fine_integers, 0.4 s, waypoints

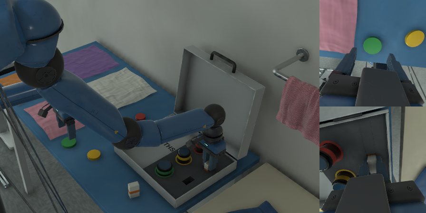R 598 -293 54, 0 -1 -100, 6 -100 1, 19. L 260 153 73, 0 0 -100, 0 -100 0, 76. Base. Camera -222 -1116 1198, 47 64 -61, 81 -59 0
59775,-29255,5376,31337,897,38,1924,26037,15281,7257,-31370,-2,-5,7633,0,0,0

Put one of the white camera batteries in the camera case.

59712,-29248,5204,31354,899,-27,4424,26064,15259,7250,-31415,1,4,7633,20,9,0
